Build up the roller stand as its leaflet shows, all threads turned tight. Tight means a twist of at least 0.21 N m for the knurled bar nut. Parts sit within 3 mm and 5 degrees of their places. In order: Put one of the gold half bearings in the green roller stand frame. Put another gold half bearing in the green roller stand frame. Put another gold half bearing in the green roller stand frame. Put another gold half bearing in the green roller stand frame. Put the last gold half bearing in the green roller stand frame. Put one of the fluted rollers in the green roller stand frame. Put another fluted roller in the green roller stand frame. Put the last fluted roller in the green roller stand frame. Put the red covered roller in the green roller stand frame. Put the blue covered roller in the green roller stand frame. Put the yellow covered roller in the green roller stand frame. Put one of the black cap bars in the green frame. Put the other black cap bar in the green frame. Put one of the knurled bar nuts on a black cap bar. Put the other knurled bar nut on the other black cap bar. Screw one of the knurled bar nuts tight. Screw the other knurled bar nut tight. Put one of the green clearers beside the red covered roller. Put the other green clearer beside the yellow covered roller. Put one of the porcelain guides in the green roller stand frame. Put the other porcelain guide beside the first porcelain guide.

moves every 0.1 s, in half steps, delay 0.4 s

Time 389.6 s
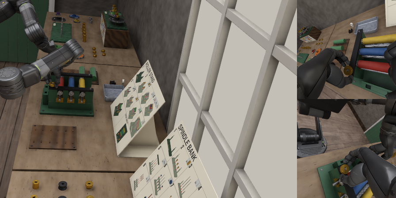C526 R417684648500600500424500565033t515523624i524571625m506570625r490541566l479539560e392655578 L411684686500600500435500424033t515477624i524429625m506429625r490460566l478461559e354620734

Rt500504499i499499500m500499499 Lt500501500i500503500m500504500
Rt501512497i499496499m500495498r500500498l500500498 Lt500499500i500499500m500499500
Rt502520493i499492497m500492496r500500497l501500497 Lt501485497i499505499m500505498r500500499l501500499
Rm500491496 Lt503471491i498511497m500512495r500500497l500500497
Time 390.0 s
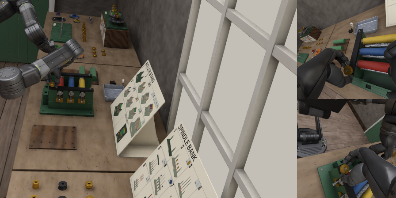C526 R417684648500600500424500565027t515526625i524567625m506567626r490541566l479539560e392655578 L411684686500600500435500424028t515475624i524432625m506432625r490460566l478461559e354620734

Rt502520494i499490497m500490496r500500497l501501497 Lt504464485i498516495m499516493l501500497
R496496501500524500500t502522493i498489497m500489496r500500497e494494477 L498498502500524500500t504468487i498514496m499514494r500500497
R496496501500568498500t502524492i498488497l500500498 L498498502500568500500t503470489m499515495r500500497l501499498
R498496500500602498500t502523492i498490497r500500497l500500498 L498496502498602500500t503474490i498512496m500513495l500500498
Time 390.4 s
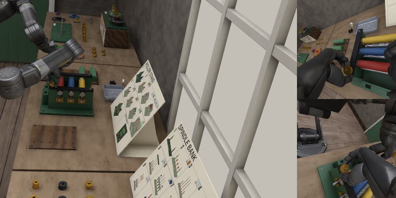C526 R417684648500600500424500565023t515528624i524566625m506565625r490541563l479539557e392655578 L411684686500600500435500424024t515473624i523434625m506434625r490460565l479461558e354620734

R498496502502616500500t503521493l500500498e462482409 L500496502498616498500t501477492i499510497m501510496r500500497l500500498e458544602
R498496502502612500500t503520494i499492498m499491497r500501497l500501498 L500498502500612498500t500481494i499508498m501508497l500500498
R498496500502604500500t503519494m499492497l500501498e461454442 L498496500500606498500t499484495i499507498m501506498r500499497l500499498
R498496502502598500500t503518495i499493498 L498498500498600498500t499486496i499506498m500506498l500499498
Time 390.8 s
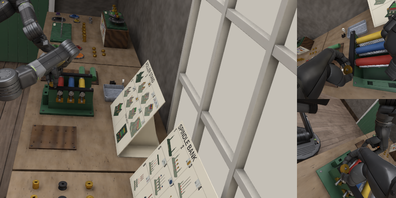C526 R417684648501600499448501585022t514528624i524565625m506565625r490541560l479540555e390654572 L410684686499600500415499448021t516472624i523435625m505436625r490460561l479460555e352621739

R498496502502596500500t503516496m500493498r499501499l500501499e473442485 L498498500498596498500t499488497i500505499m500505498e486554543
R498496502502594500500t503515496i499494498m500494498 L500496500500592498500t499488497r499499499l500499499e505560526
R498496500502594500500i499495499m500495498r499501499 L500496500500594498500t499486497i499506499m500506498e523578512
R498498502502596498500t503514496r500501499 L498498502500596500500t499485496r500499499
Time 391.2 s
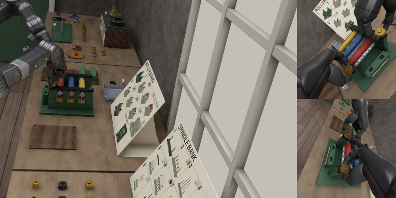C526 R417684648500600499523501597022t514528624i524565625m506565625r490541557l478541552e382648556 L411684686499600500403499524022t516472624i523435625m506435625r490459558l479460553e345631758

R498496502500600498500t503513497i499496499 L498498502500600500500t499486496i499504498m500505498r500499499
R500496502500608500500 L500498500500608498500t498488496i499505498m500505498
R500498502500614500500t504513497i499495499e514448603 L500498500500614498500t498489497r500499499
R500498502500618500500t504514496 L498498500500616498500t498487497i499506499m500506498
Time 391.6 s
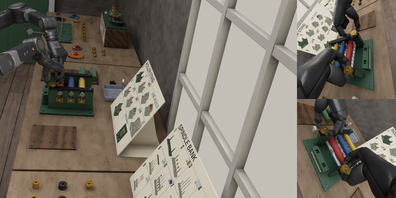C526 R417684648500600500579500562023t514528624i524565625m506565625r490542556l478542551e378637555 L411684686499600499439500579023t516473625i524435625m506436625r490459557l478458551e345645764

R498496500500604498500e504460609 L498496498500604500500t498483495i499509498m500508497
R498496500498562498500 L498498498502562500500t498483495
R498496500498524500500 L498496498502524500500t498484495
Lt498485496i498508498m500507497
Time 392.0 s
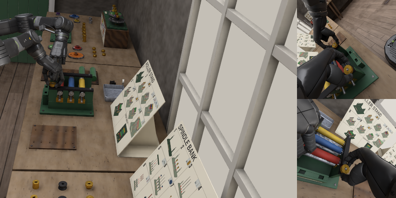C526 R417684648501600500599499489023t514527624i524565625m506565625r490543556l478542551e379626570 L411684687500600499511501599023t516472624i524434625m506435625r490457556l478458551e355655756

Lt498486496i499507498
Rt503509498i499497499m500496499 Lt499491498i499505499m500505499
R500496500498496500500t501502500i500499500m500499500 L498498498502496502500t500498500i500501500m500501500
R500498500498480502500t500499500i500501500m500501500 L498498498502480502500t500501500i500499500m500499500
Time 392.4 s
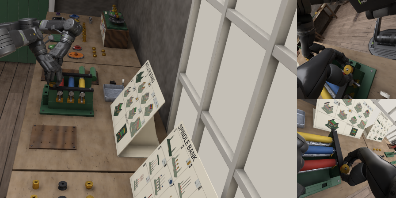C526 R417684648501600500588499453023t514528624i524565625m506565625r490543556l478542551e380621583 L411684686500600498547502588022t515472624i524434625m506435625r490457556l478458551e363656746

R500498500500440502500t500499500i500502500m500502500e496514446 L498500500502440500500t500501500i500499500m500499500e469494549
R498498500500404502500t500499500i500502500m500502500 L498500500502404500500t500501500i500498500m500498500
R496496499498388500500t500499500i500503500m500503500e491540398 L496498501502386500500t500502500i500497500m500497500
R497498496498388500500t500498500i500503500 L498496498500388500500i500497500m500497500
R500498498500394500500i500503500r500500501l500500501 L498496498500394500500t500502500r500500501e445452543
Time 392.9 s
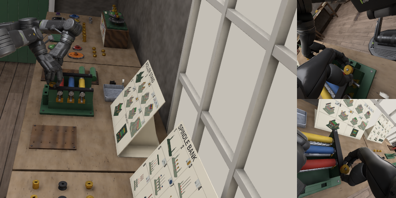C526 R417684648501600499591499458025t514526624i524565626m506566625r490543556l478542551e380621582 L411684686499600499542501591025t515474625i524434625m506434626r490457556l478458551e362656746

R500500498500400502500t500499500m500501500r500499502 L498498498500400500500r500503503l500500503
R500498498500404502500t501500500r500497503l500500503 L498498498500406498500t500501500r500502506l500501504e469438508
R500498498500408502500r500498505l501498505 L498500498500408498500i499500500r500501504l501502506
R500498500502408500500l500499503 L498496500500408500500r500500503
